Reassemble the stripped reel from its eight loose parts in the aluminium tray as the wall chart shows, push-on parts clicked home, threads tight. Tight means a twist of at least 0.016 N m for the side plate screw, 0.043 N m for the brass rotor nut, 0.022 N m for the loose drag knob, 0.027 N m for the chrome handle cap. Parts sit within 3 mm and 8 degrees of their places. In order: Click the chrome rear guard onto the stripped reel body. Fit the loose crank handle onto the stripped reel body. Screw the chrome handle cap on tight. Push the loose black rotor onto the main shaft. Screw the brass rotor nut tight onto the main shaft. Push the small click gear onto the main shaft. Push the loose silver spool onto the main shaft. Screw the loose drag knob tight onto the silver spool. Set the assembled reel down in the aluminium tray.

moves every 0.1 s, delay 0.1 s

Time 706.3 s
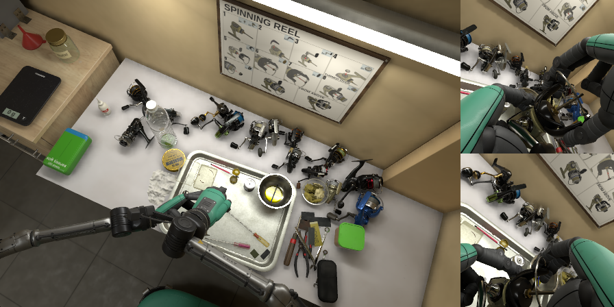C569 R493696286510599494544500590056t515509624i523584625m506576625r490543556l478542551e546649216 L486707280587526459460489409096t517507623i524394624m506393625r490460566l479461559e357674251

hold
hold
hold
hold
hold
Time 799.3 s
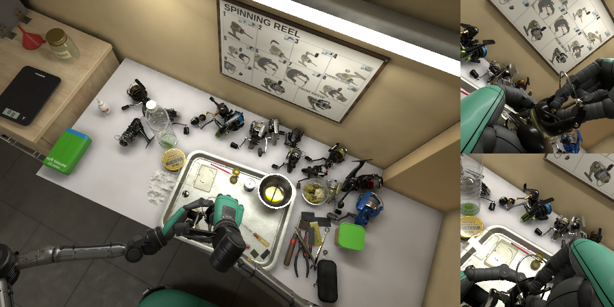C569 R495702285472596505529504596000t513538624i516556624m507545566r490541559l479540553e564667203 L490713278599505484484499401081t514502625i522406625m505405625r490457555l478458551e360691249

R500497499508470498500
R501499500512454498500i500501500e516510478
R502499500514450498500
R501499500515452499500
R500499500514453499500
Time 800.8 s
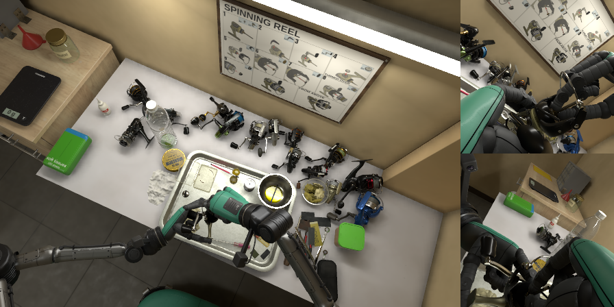C569 R495702286473596505428476565000t514538623i516555624m506544570r490540561l479540555e567679198 L489714279599505485485499401081t514502624i523406625m505405625r490457555l478458551e359691248

R499501498488543502500m500500497r499501498
R498502499488544502500m500500498
R498502500488544502500
R498502500489543502500
R498501500489543502500e486487520
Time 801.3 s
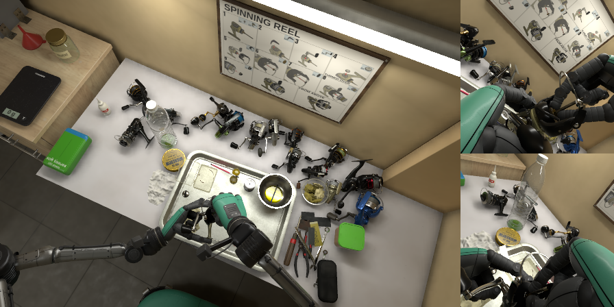C569 R495702286473596504491493599000t513539623i516555624m506544566r490541559l478541554e567672199 L489714278599505485485499401081t515502625i522406625m505405625r490457555l478458551e359691248

R498501499491534501500
R499501500496519500500
hold
hold
hold
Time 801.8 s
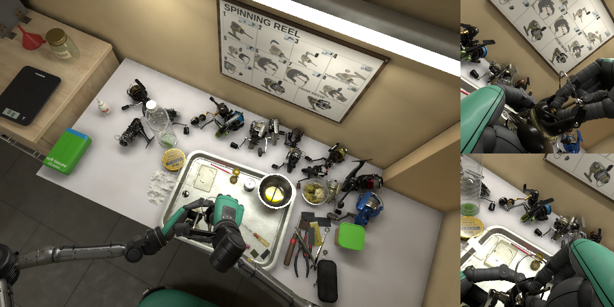C569 R495702286473596505529503596000t513538624i516555624m506544566r490541559l478541554e564670203 L490714279599505485485499401081t515502625i522406625m505405625r490457555l478458551e360691248

Rt503505499m500500499r500501499
hold
R499501499t503504499i500498500
R500499499t501501500i500499500m500500501
R501496499501497500500t500499500i500501500r500499501 Lt502457496
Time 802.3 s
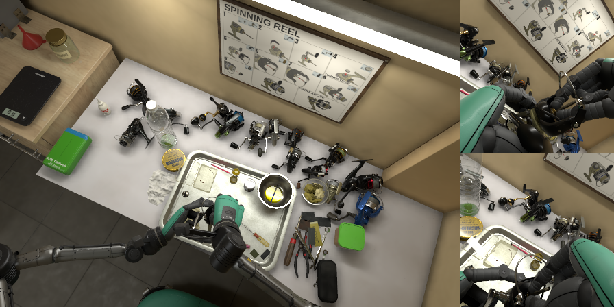C569 R495702285473596505529503596000t513538624i516555624m506544566r490542559l478541553e564669203 L490714278599505484484499401081t515502625i522406625m505405625r490457555l478458551e360691248

R501496500505479499500t500498500
R500498500511459498500i500501500
R502500500514449498500i500501500
R502499500515450498500
R501499500514452499500
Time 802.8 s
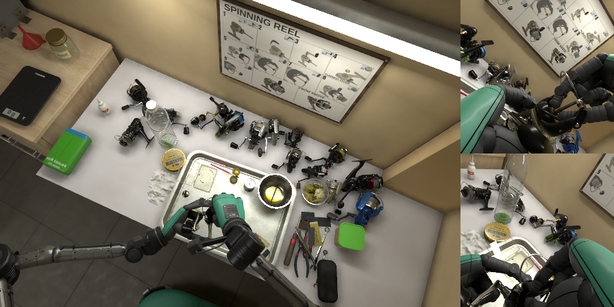C569 R495701285473596504475489596000t513536624i516557624m506544567r490541559l478541554e569674197 L490713278599505484484500401081t515502625i523406625m505405625r490457555l478458551e360691249

R500499500514452499500
R500500501513456499500t500499500l500500501e488522512
R499503501509472499500t501498500i500501500m500500502r500500502l500499502
R498506500t502501500i500501501m500499508r500499507l500498506
R498504499501498500500t502502500m500499507r500499506l501498505
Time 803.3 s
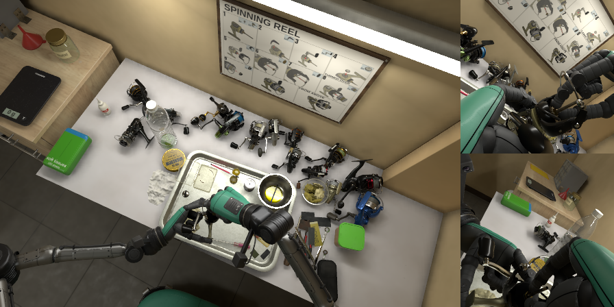C569 R495702286473596505422475558001t514535624i516557624m506544568r490541561l478540555e565682200 L490714279599506484484500401081t514502625i523406625m505405625r490457555l478458551e360691249

Rt502506499i500496499m500500502r500500502l501500502
Rt502508498i501494498m500500497r500500497l501501497
R499502500498504500500t501506498i500495498l501500497
R499502500494520501500t501505499i500497499m500500497r500500497l500500498
R499502500490536501500m500500497r500500497l500500498
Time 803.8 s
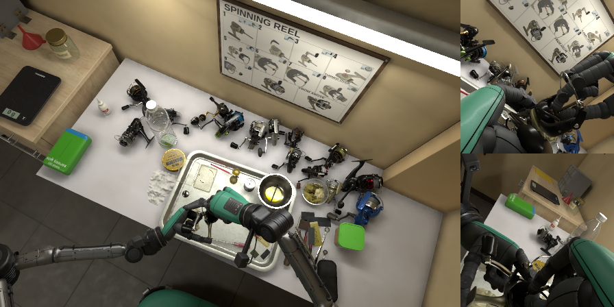C569 R495702286473596505424475560000t515538623i516555624m506543570r490540562l479539556e566681199 L489714279599505485485500401081t514502625i523406625m505405625r490457555l478458551e359691248

R499501499488544502500m500500497 Lt505457497m500518499
R498501499488545502500m500500497r500501498l500501498
R498502499488545502500
R498502499488545502500
R498502499488545502500t503504499m500501499r500501499
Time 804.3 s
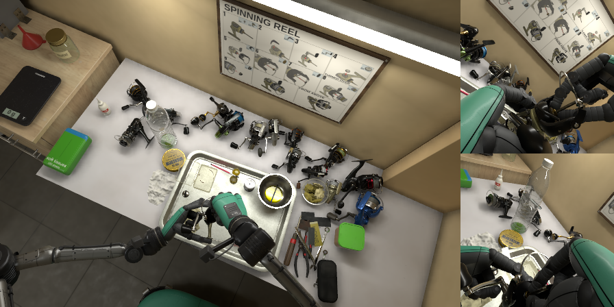C569 R495702286473596504486492599000t512539623i516555624m507544566r490541559l478541554e567675198 L489714278599505485485500401081t514502625i522406625m505405625r490457555l478458551e359691248

R498501500489541502500
R498501500494527501500
Rt503503499
R500498499t501501500i500499500
R501495499501495499500t500499500i500501500
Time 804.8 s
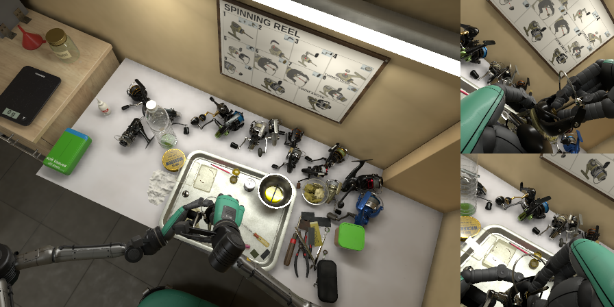C569 R495702286473596505532504595000t512539623i516555624m507545566r490542559l478541554e563673204 L489714279599505485485499401081t515502625i522406625m505405625r490457555l478458551e359691248

R500496499506476499500i500501500e511500486
R500498500512456498500t501499500i500501500
R501500500515448498500i500501500
R502499500515449498500 Lt502457496
R501499500514450498500
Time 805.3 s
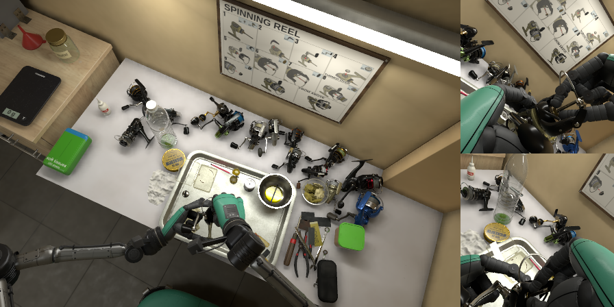C569 R495701285473596504475489596000t512537623i516556624m507545566r490542559l478541554e568676197 L490713278599505484484500401081t516502625i523406625m505405625r490457555l478458551e360691249

R500499500514451498500t501499500m500499501r500500501
R499500500513456499500t501498500i499501500m500500502r500500502l500500502
R499504500508473500500t502497501i499503501m500501504l501498503e489518510
R498506500t503500501i500500501m500499508r500499507l501498506e493515505
Rt502501500i500501500m499499506r500499505l500499504
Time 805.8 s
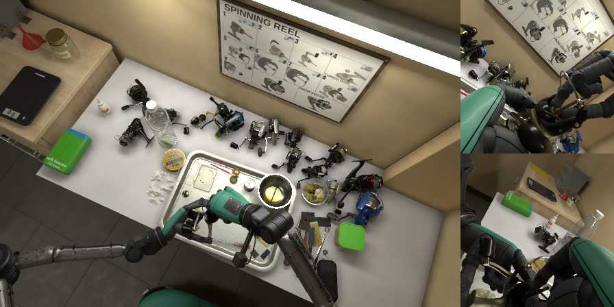C569 R495702285473596505422475557001t513535624i516558625m507545569r490541561l479539556e565684200 L490714278599506484484500401081t515502625i523406625m505405625r490457555l478458551e360691249

Rt502506498i501495498m500499501r500500501l500501501
Rm500500497r500500497l500500497
R499502500499505500500l501500497
R499502500494521501500m500500497r500500497l501500498
R499502500490537501500t501503500i500498500m500500497r500500497l500501498
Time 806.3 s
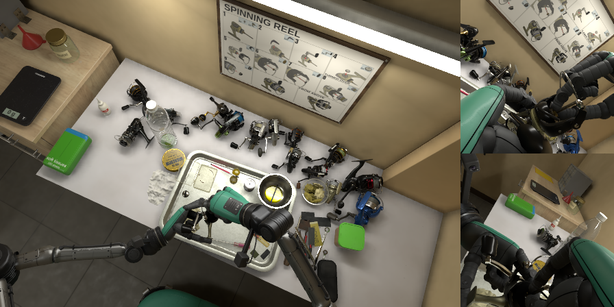C569 R495702286473596505425475561000t514538623i517555624m507544570r491540562l479539556e566684199 L489714279599505485485500401081t514502625i523406625m505405625r490457555l478458551e359691249

R499501499488545502500m500500497
R498501499488546502500m500500497r499501498l500501498
R498502499488545502500t502504499
R498502500488545502500t503505499i500498499
R498502500488545502500r500501499
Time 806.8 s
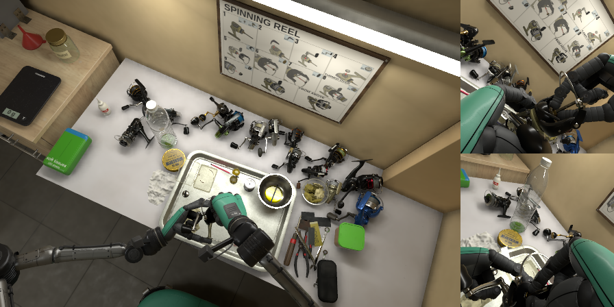C569 R495702286473596504488492599000t512539623i516555624m507544566r490541559l479540554e567678199 L489714278599505485485499401081t514502625i522406625m505405625r490457555l478458551e359691248

R498501500490540502500e485489521
R498501499494525501500
R499500499t503502500
R500498499t501500500i500499500
R500495500502494499500t500499500i500501500
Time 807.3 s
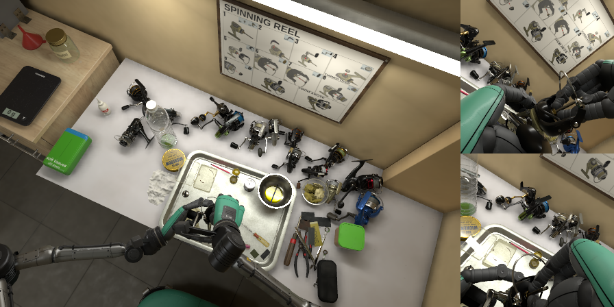C569 R495702285472596505532505595000t512540623i516555624m507544566r490542558l479540554e563675204 L489713279599505485485500401081t515502625i523406625m505405625r490457555l478458551e359691248

R500496500507473498500t500498500i500501500
R500498500512455498500
R501499500515448498500
R501499500515449498500
R501499500515450498500t501501500i500499500
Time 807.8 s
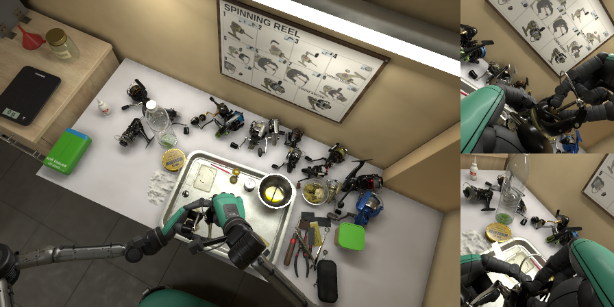C569 R495701285473596504473489596000t511537623i516556624m507544566r490542558l479540554e568679197 L490713278599505484484500401081t515502625i523406625m505405625r490457555l478458551e360691249

R501499500514451499500
R500500500513458499500
R499504500508475500500t501498500i500501500m500500502r500500502l500500502
R498506500t503499501i499502502m500500508r500498508l500499506
R499504500t504502500i500501501r500498507
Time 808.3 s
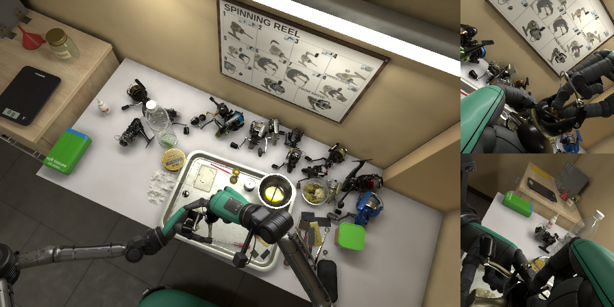C569 R495702285473596505422475557000t512537623i516556624m507544567r490542560l478540555e564685200 L490713278599506484484500401081t515502625i523406625m505405625r490457555l478458551e360691249

Rt503506499i500497499m500500502r500500502l501500501
Rm500500497r500500497l501500497
R499503499498507500500t502506499i500496499l501500497
R499503499493523501500m500500497r500500497l500500498e509490491
R499502499489538502500m500500497r500500497l500500498
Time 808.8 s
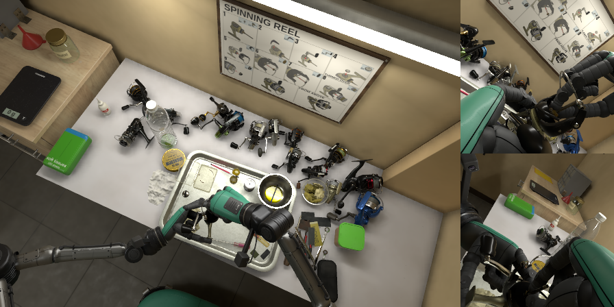C569 R495702286473596505426475562000t513540623i516555624m507543570r490540562l479540556e566683199 L489714278599505485485500401081t514502625i523406625m505405625r490457555l478458551e359691248

R498501499487545502500i501496499m500500497r500501498
R497502498487545502500t503504499m500500497r500501498l500501498
R498502499488545502500t503503499i500498499m500501498
R498502499488545502500t504502500i500499500m500501500
R498502500488545502500t504501500i499500500m500500501r500500501l500500501
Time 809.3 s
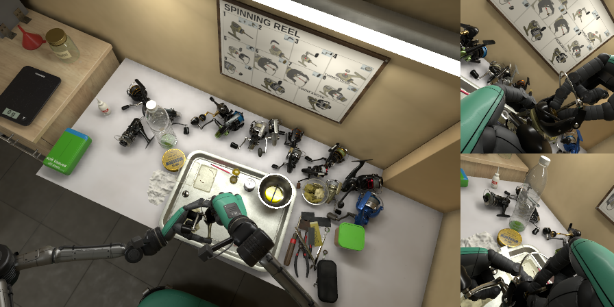C569 R495702286472596504489492599000t512540623i516555625m507544566r490541559l478541553e567677199 L489714278599505485485500401081t514502625i523406625m505405625r490457555l478458551e359691248

R497501500490538501500m500499502
R498501500495523500500m500499502r500500502l501499502e490492514
Rt505501500i500501500m499500503r500500502
Rt504501500i500501500r500500502l501499502
Rm500500502r500500502l500500502
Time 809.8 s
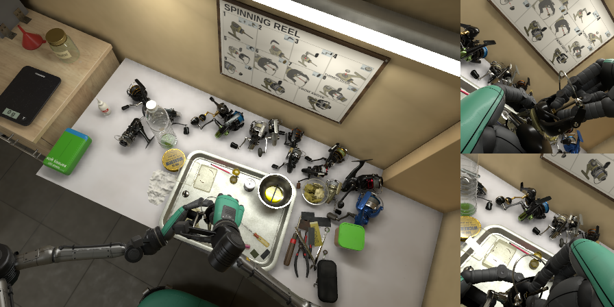C569 R495702286473596505532504595000t513538624i516555625m506544569r490541561l479540555e563674204 L489714279599505485485499401081t515502625i522406625m505405625r490457555l478458551e359691248

Rt503504499i500499500
Rt503507498i500496499m500500499r500500499l500500499
Rm500500498l500500498
R499499500t501502499i500498499m500500499r500500499l500500499
R500496500500499500500t500499500i500501500m500500501r500500501l500500501
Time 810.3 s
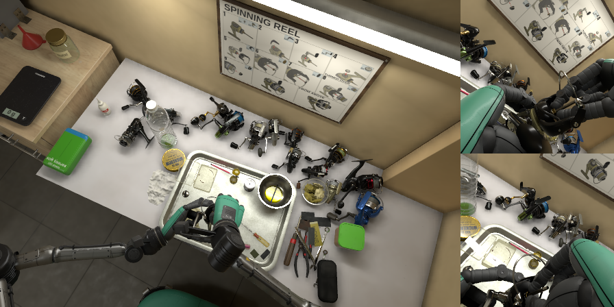C569 R495702286473596505532504595000t513539624i516555625m506544569r490541561l479540555e563674204 L489714279599505485485499401081t515502625i522406625m505405625r490457555l478458551e359691248

R500496500504483500500t501498500i500502500
R500497500510462499500t501498500i500503500
R501499500514449498500t501498500i500503500
R501499500516448498500
R501499500516449498500t500499500i499501500
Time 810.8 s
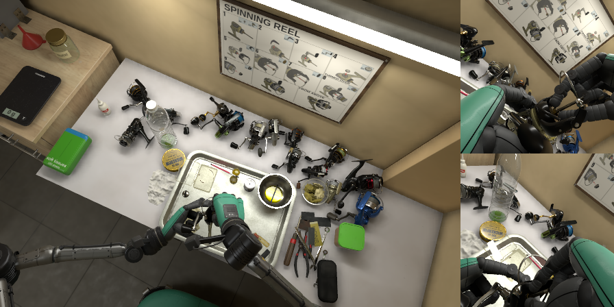C569 R495701286473596503480491598001t513535624i516558625m506544570r490541563l479540557e568678198 L490713278599505484484500401081t515502625i523406625m505405625r490457555l478458551e360691249

R501499500515450498500
R501500501514449498500t501499500m500500501r500500501
R500500500515447498500i500501500m500500502r500500502l500500502
R500500500515447498500i500502501m500500502
R499503500510464499500m500500502r500500502e481502521
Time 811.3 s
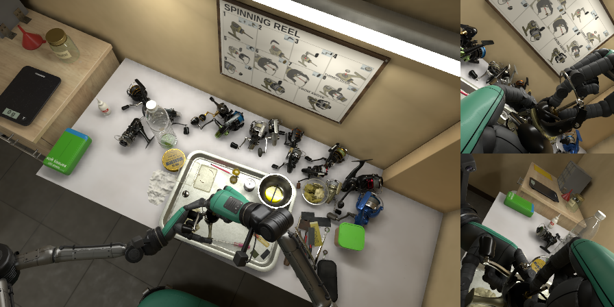C569 R495701285473596505413474542002t514534624i516559625m506544572r491541564l478540558e561685205 L490713278599505484484500401081t515502625i523406625m505405625r490457555l478458551e360691249

R498505500504484500500t501502501i500500501m500500502r500499502l500499501
R498505499t501500500i500499500
Rt501505499i500494498m499500500r499500500l501500500
R499503499500500499500t501510497i501489497m500500497r500500497l501501497
Rr500500497
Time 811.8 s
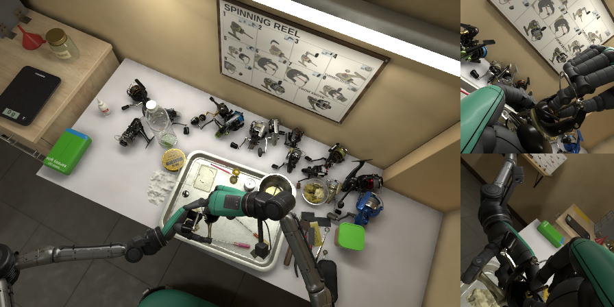C569 R495702285472596505406472519000t515536624i516557625m506543573r490540566l479539559e558684207 L489714278599506485485499401081t514502625i523406625m505405625r490457555l478458551e359691249

Rt501505499i501496499m500500497r500500497
R499502499499503500500m500500497r500500497l500500498
R499502499495518501500m500500497r500500497l500500498
R500503499490534501500i500498499m500500497
R500503499488543502500
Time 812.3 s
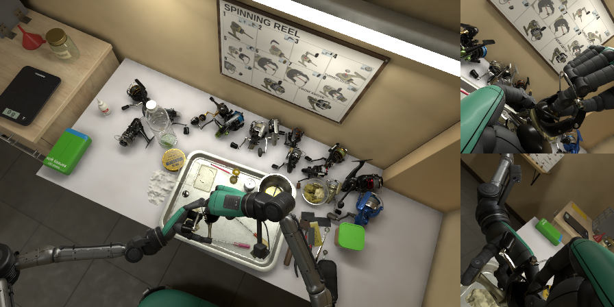C569 R495702286472596505410472534000t514538623i517554624m506544568r490540561l479540555e562685203 L489714279599505484484499401081t514502625i522406625m505405625r490457555l478458551e359691249

R499502499488545502500r500501499l500501499e520487478
R498502499488545502500
R497502499488545502500
R497503499488544503500
R498502499489541503500t504504499r499501499
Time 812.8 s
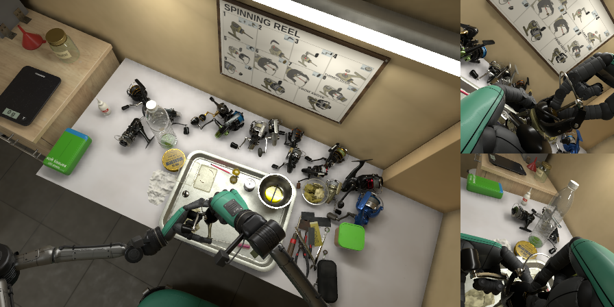C569 R495702286473596504460485591000t512539623i517554624m506544567r490541560l478541554e568678197 L489714278599505485485500401081t514502625i522406625m505405625r490457555l478458551e359691248

R498502499493527502500
R498501499498512500500t504503500
R498498499t501501500i500499500r501500500
R499495499501497499500t500499500i500501500r501499501
R499496499505481499500t500498500i500501500
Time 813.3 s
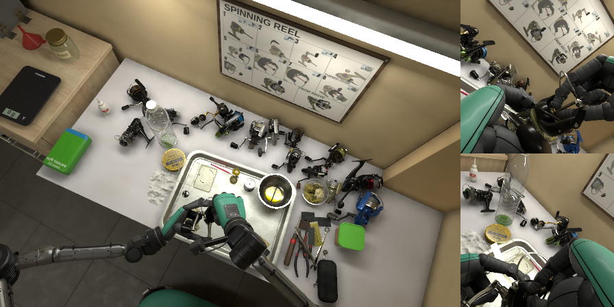C569 R495702286473596505490492599000t511539623i516554624m506544567r490542559l478541554e567676198 L489713279599505485485500401081t515502625i523406625m505405625r490457555l478458551e359691249

R500498499510463498500i500502500
R501500499513454498500
R501500500514452498500
R500500500514450498500t501500500i499500500
R500499500515446498500i500499500
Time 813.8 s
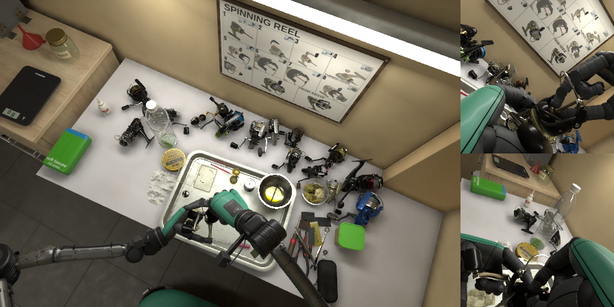C569 R495701285473596504432478570000t512537623i517556624m506544567r491541560l478541554e565682199 L490713278599505484484500401081t515502625i523406625m505405625r490457555l478458551e360691249

R499500500514450498500
R498504500509468499500t501499500i500501500m500500501r500500501l500500501e483501519
R498507500t503500501i500501501m500500508r499500506l500498506e493499507
Rt503501500m500500507
Rt503505499i500497499m500500503r500500502l501499502
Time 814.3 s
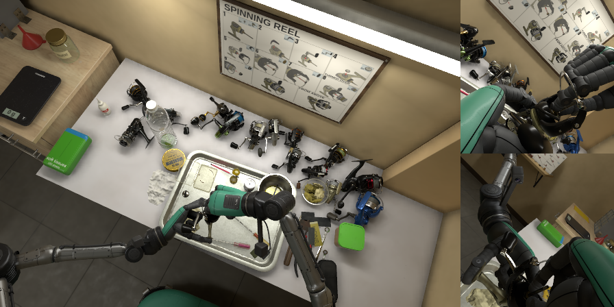C569 R495702286472596505406472519000t513538623i516556625m506543571r490540563l478539557e559683207 L489714278599506484484499401081t514502625i522406625m505405625r490457555l478458551e359691249

R499503499i500496498m500500497r500500497l501501498
R499503500499505500500t502505499i500495498r500500497
R499503500494521500500m500500497r500500497l500500498
R499503499490536501500m500500497r500501497l500500498
R499502498488544502500
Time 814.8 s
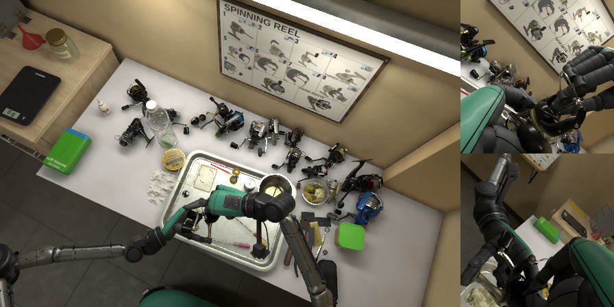C569 R495702286473596505411473536000t513540623i517553624m506543569r490541562l479540556e562683203 L489714279599505484484499401081t514502625i522406625m505405625r490457555l478458551e359691248

R499502498488545503500m500501498l500501498
R498502498488545503500
R497502498488544503500i500499500m500501498r500501499e509483492
R497502498488544502500m500500499
R497501498490539502500
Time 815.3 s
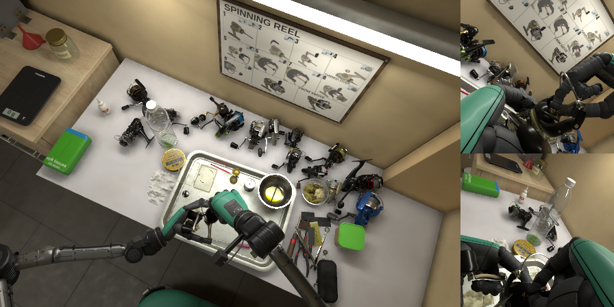C569 R495702286472596505463485592000t512544622i517553624m507545566r490542559l478541554e568676197 L489714278599505484484500401081t514502624i522406625m505405625r490457555l478458551e359691248

R497501499494524501500t504500500i500498499
R497500499
R499497498t505497501i500501500m500500502r500499502l500500501 Lt505457497i501526500
R500495498501495500500t504492503i499506502m500501504r499500503l500500502
R499496498506478499500t504489503i499508502m500499507r500498506l501497504
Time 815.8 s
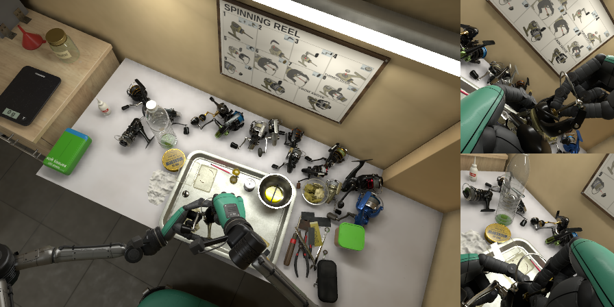C569 R495702286473596505490492599000t512543621i517553624m507544567r490542560l478541554e568675198 L489713278599505485485500401081t515502625i524407625m506405625r490457555l478458551e359691248

R499498499511462498500t503489503i499507502r500499505l501498504
R500499500513454498500t503493501m500499504r500499503
R501500500514452498500r500500502
R501500500514450498500t500500499l500501501
R500500500515446498500t500502500
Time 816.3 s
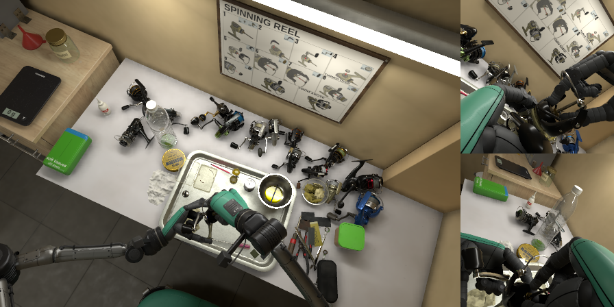C569 R495701285473596504430478568006t516531625i516561626m507543574r490540566l479538559e566681200 L490713278599505484484500401081t515502625i524407626m506405625r490457555l478458551e360691249

R499501500514451498500t499502500e476506527
R498505500509471499500
R498506500503490499500i500496500
R499505499t500505499i501493498m500500499r500500499
Rt501508498i502490497m500500497r500500497l500500498
